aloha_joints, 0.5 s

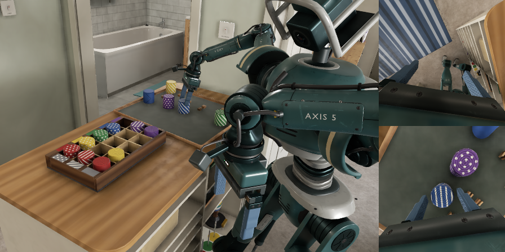R joints 68 124 -97 95 -70 51 -35, 170 -663 70, 25 -1 -97, -6 -100 0, 72. L joints -28 128 38 120 121 -78 48, 370 259 252, 0 0 -100, 0 -100 0, 110. Torso joints 429. Base. Camera 609 661 659, -30 -84 -46, -95 31 6
[-0.487, 2.236, 0.668, 2.086, 2.114, -1.355, 0.830, 1.00, 1.180, 2.167, -1.698, 1.652, -1.213, 0.898, -0.606, 0.65, 0.429, 0.000, 0.000, 0.000]

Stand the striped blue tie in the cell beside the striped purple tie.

[-0.487, 2.236, 0.668, 2.086, 2.114, -1.355, 0.830, 1.00, 1.181, 2.166, -1.700, 1.652, -1.214, 0.897, -0.606, 0.44, 0.429, 0.000, 0.000, 0.000]
